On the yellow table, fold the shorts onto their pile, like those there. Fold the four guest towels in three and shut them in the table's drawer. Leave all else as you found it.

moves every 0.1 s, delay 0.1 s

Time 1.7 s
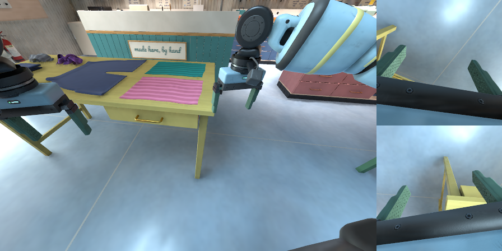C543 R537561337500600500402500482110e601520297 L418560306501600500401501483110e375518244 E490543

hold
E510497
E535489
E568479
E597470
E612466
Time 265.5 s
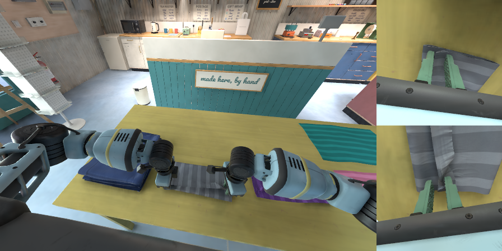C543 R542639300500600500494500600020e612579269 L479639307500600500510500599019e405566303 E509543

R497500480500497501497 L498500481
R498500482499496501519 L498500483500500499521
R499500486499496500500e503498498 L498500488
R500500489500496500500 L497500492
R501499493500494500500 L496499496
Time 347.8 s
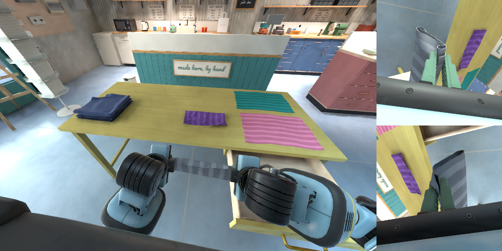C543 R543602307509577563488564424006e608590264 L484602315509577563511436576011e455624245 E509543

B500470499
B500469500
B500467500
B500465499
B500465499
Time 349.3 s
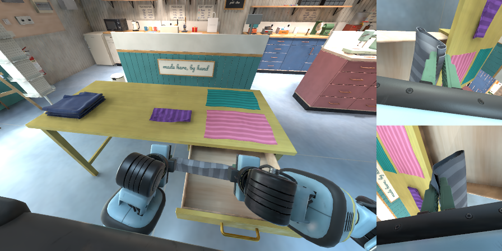C543 R543602307509577564488564424006e608590265 L483602315509577563511436576011e455625246 E509543

B500464499
B500466499
B500467500
B500469500
B500470499
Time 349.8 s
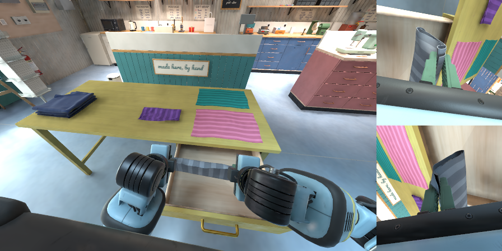C543 R543602307509577563488564424006e608590264 L484602315509577563511436576011e455625246 E509543

B500472499
B500474500
B500477500
B500479500
B500481500
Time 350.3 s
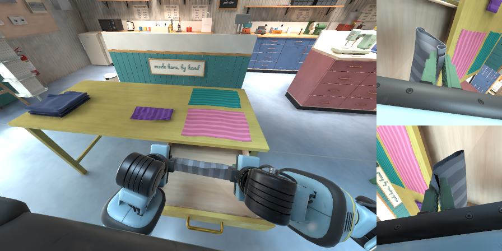C543 R543602307509577564488564424006e608590264 L484602315509577563511436576011e455625246 E509543

B500484500
B500487499
B500490500
B500493500
B500496500
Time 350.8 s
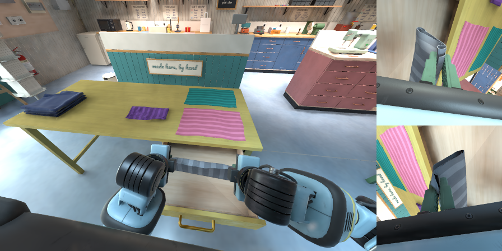C543 R543602307509577564488564424006e608590264 L483602315509577563511436576011e455625246 E509543

hold
hold
hold
hold
hold
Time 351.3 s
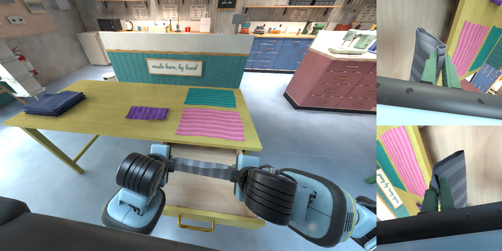C543 R543602307509577563488564424006e608590264 L484602315509577563511436576011e455625246 E509543

R501500507 L501500506
R502501515 L502501514
R503503524 L503503522
R504504529500499500500 L504505526
R504506531 L504506528
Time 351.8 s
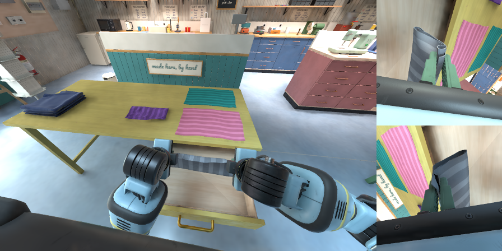C543 R544603316509577563489564424006e609588265 L485603324509577563511436576011e456623250 E509543

R503507531 L504507528501499500500
R503508529500499500500 L504508526
R503509528 L504509526
R503511527 L503511526
R503512527501499500500 L504512526500500500500
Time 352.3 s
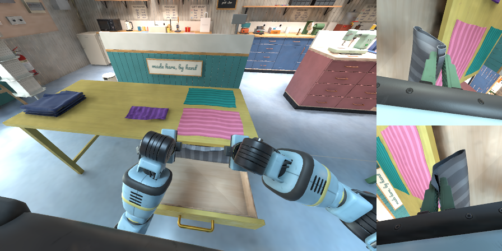C543 R546608332509577563490564424006e608587267 L487608339509577564510436576011e456621257 E509543

R504513527 L504512526
R504514527 L504514526e503496508
R503517527 L504517527
R503520526 L504520526
R503522523 L503522523
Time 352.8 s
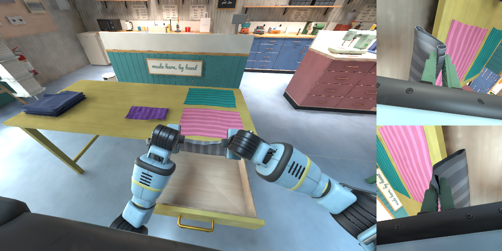C543 R548617348508576564490564424006e605588268 L489617354508577563510436576011e456619262 E509543

R502523519 L502523519
R502524513 L502524514
R501525509 L502526509
R501528507 L501529506
R500529505e495506498 L501529505
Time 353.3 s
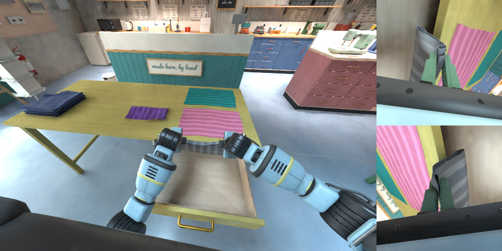C543 R549631355508576564490565424006e601592268 L490631361508577564510436576011e454619262 E509543

R500525503 L500525503
R500517502 L500517501
R500510500 L500510500
R500503499
hold
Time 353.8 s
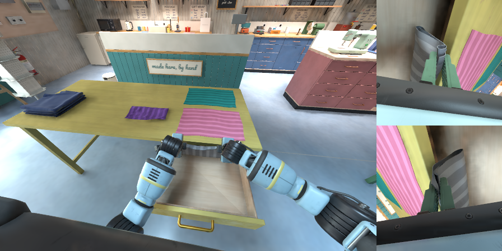C543 R549640356508576564491565424006e600594267 L490640362508577564510436576011e453620260 E509543

hold
R500500500
hold
hold
R499500501
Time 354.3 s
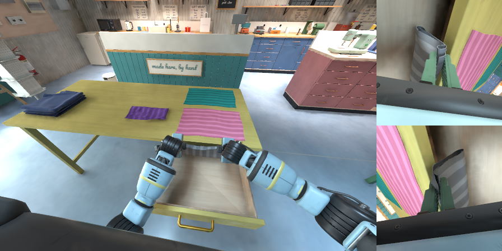C543 R549640356508576564490565424006e600594267 L490640362508577564510436576011e453620260 E509543

hold
hold
hold
hold
hold
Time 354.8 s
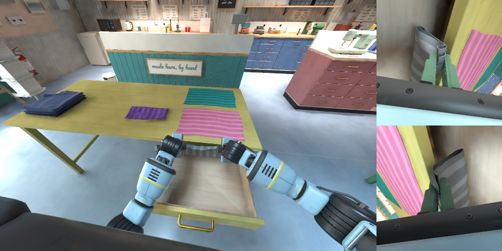C543 R549640356508576564490565424006e600594267 L490640362508577564510436576011e453620260 E509543

hold
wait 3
R500502496 L499502496
R499505491 L499505492
R498509487499500500500 L498509488
R498511484 L498511486
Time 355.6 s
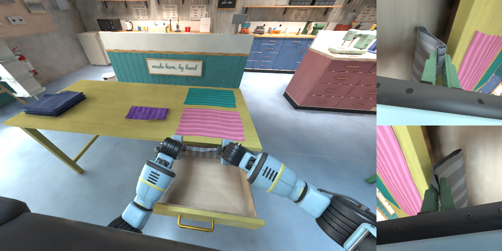C543 R548642353508577564490564424006e600596266 L489642359508577564510436576011e452622257 E509543

R498513483 L498513484
R498514483 L498513484
R498514484500500500500 L497514484501499501500e498506481
R498514484 L497514485e499506480
R498514484501500500500 L498514485501500500500
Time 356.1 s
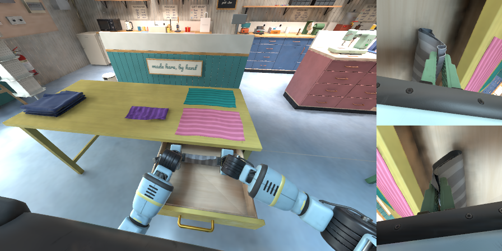C543 R547649343508577564490564424006e602600260 L488649350507576564510435576011e450625247 E509543

R498514485 L498515485
R498515485 L498515485
R498516485 L498515485501500500500
R498515485501500500500 L498515485
R498514486 L498515485
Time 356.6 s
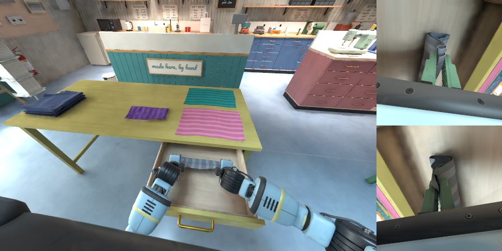C543 R546657335508575565491566425006e603604254 L487657342508575565510434575011e447627238 E509543

R498515486 L498515485501500499500
R498515486500500500500 L498514486
R498513488501500500500 L498512489
R499509491 L499509493
R500504496 L500505496
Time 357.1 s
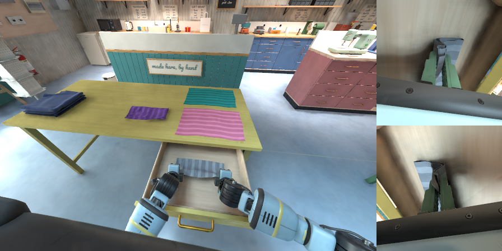C542 R546664328508574566491567426006e603608249 L486664335508574566509433574011e445628231 E509543

hold
R500501500
hold
hold
R499501498498500500500 L499501498499500501500
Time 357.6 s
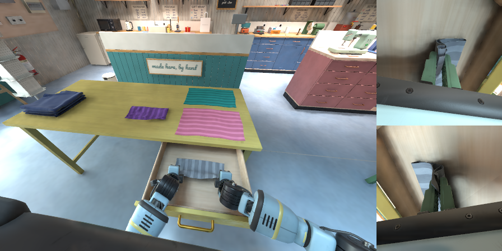C543 R546665328508575566491567426006e603608249 L486665335508575566509433574011e445628230 E509543

R499502495497500500500 L499502495497500501500
R499502494496500501500 L499502493496500500500
R499502493496500501500e502497502 L499502493496500500500
R499502494496500500500 L498502494497500501500
R499503494496500500500 L498502495497500501500
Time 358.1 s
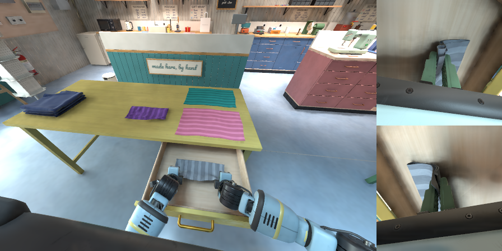C543 R545666325508579561490562422006e603607249 L486666332507578562510438578011e445628230 E509543

L499501496
hold
hold
hold
R501499500500500500522 L501500500500500499517
R501498499 L501499500499500499500
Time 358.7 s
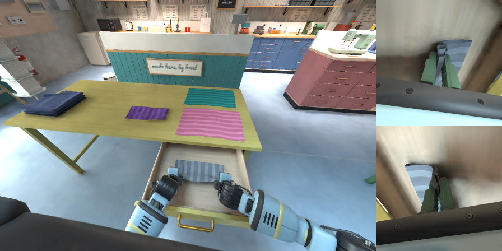C543 R545666324508580560490560421007e603607249 L485666330507580560510439579011e445628229 E509543

L500498499
R500498499499500501500 L500498499499500500500
R500498498 L500498498
R500498499499500500500 L500497499499500500500
R500499499
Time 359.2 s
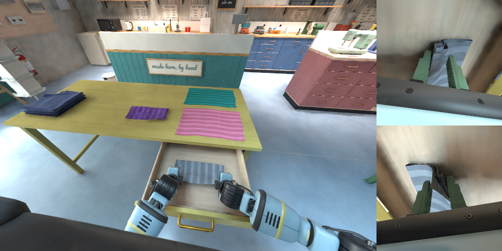C543 R545665323507581559490559420028e604607249 L485665330508581559510441580028e445628230 E509543

hold
hold
hold
hold
hold
R499497497498500500500 L499497496498500500500
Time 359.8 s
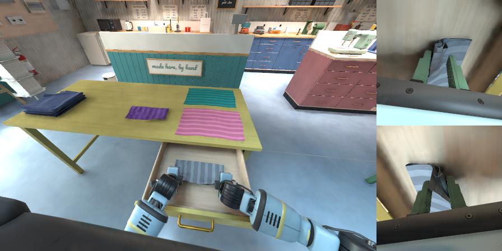C543 R545665323507581558490559420028e604607249 L485665330508581558510441580028e445628230 E509543

R499493493496500500500 L499493493496500501500
R499488492494500501500 L499489491494500501500
R499485491492500501500 L499486490493500501500
R498483492492500501500 L498484491493500501500
R499483493493500501507 L499482493493500501507
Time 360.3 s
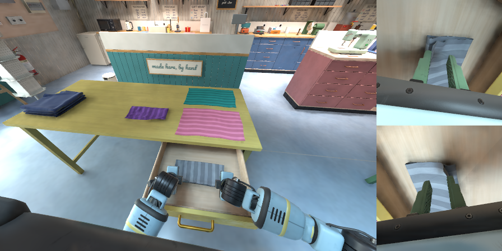C543 R544658319506587549489549414028e605604251 L485659325506587549511450586028e446628231 E509543

R500481495493500501500 L500481495493500501500e511498510
R500481496493500500500 L500481497493500501500e512498511
R500481498494500500500 L500482498494500501500
R500481499495500501500 L499481499495500501500
R500481500496500501500 L499481500496500501500
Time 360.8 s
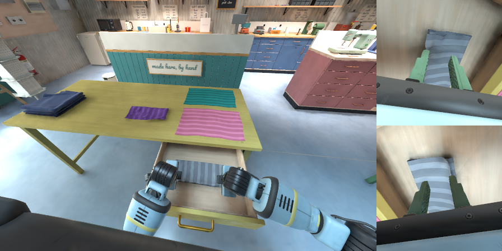C543 R544649317505592539488539409035e607600255 L485649323505592540512460591035e451627237 E509543

R500481501496500500500 L500481501496500501500
R500485501496500500500 L501485501496500500500
R500489501 L500489501497500500500
R500495500 L500495500
hold
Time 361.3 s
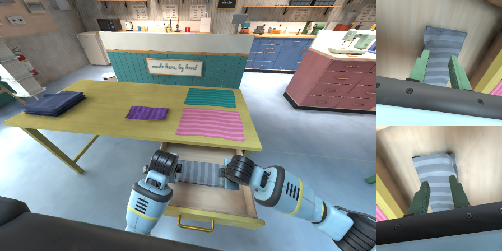C543 R544641317504594534488534407035e606598258 L484641324504594534512466593035e454625243 E509543

hold
L500500500
hold
Le486501508
L501499500e471501517
L500499501e466500521
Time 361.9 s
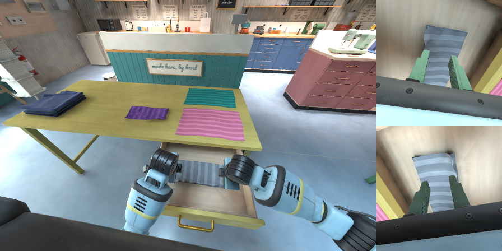C543 R544641317504594534488534407035e606598258 L485641324504594534512466593035e448626246 E509543

Le467497522
R500500500 Le467495523
L501500500e468492523
Le470490523
Le472488524
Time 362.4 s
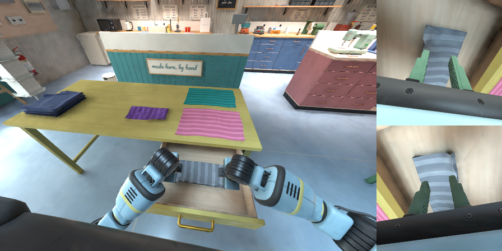C543 R544641317504594534488534407035e606598258 L485641324504594534512466593035e431622259 E509543

L501500500e473486524
L501500500500501499500e475484524
Le476482525
L500500499e479481525
L501499500e481478525
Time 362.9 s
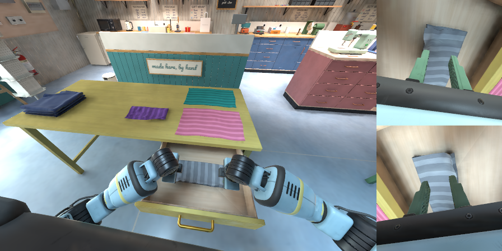C543 R544641317504594534488534407035e606598258 L485641324504594534512466593035e417613272 E509543

Le483477524
Le485476523
L500500499e487475523
Le489474522
L501500499499501500500e491473522
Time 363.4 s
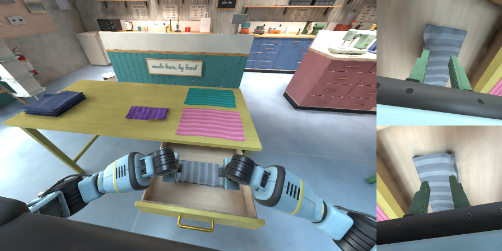C543 R544641317504594534488534407035e606598258 L485641324504594534511466593035e409600284 E509543

L501500500e493472521
Le495472520
Le497471519
L500500499e499471518
Le500470517
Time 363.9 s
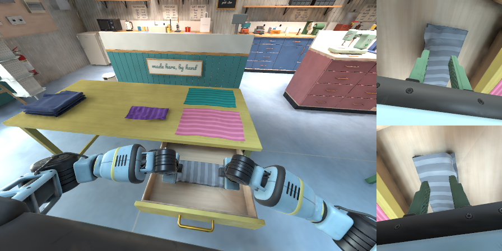C543 R544641317504594534488534407035e606598258 L485641324504594534512466593035e406584295 E509543

R501497500498500500500 L502497500499500500500e503475515
R502489500496500501500 L504489501497500501500
R505482501494500501500 L507482502494501501500
R508477502492500501500 L511477504491501501500
R511477505490500501500 L515476508490500502500
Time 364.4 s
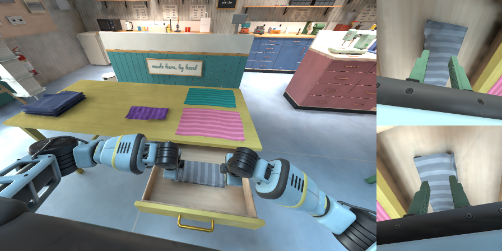C542 R547632318503597524488524404035e607595261 L489632325503597524513476596035e410574302 E509543

R513480509489500501500 L518478511489500502500
R514482515488500502500 L520482515488500502500
R515485520488500502500e497480518 L521486519488500502500
R514488521489500501500e499476519 L520489519490500501500
R512492518492500501500e499479515 L517492516492500501500
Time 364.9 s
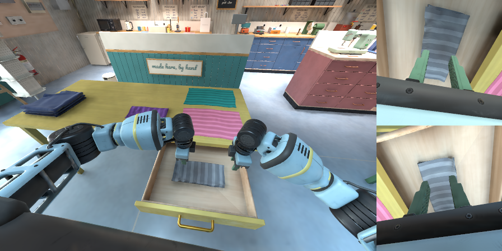C543 R554624326500600504487504401035e606585270 L498624333500600505513495599035e425569308 E509543

R508497512495500501500 L511497510495500501500
hold
hold
hold
L500500500
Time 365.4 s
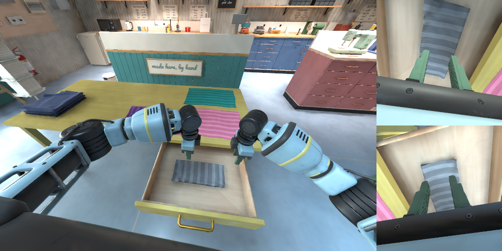C543 R556624329499600499487499401035e606582273 L501623336500600500513500599035e430568309 E509543

B500501500
B500503500
B500507500
B501510500
B501514501
B501517501
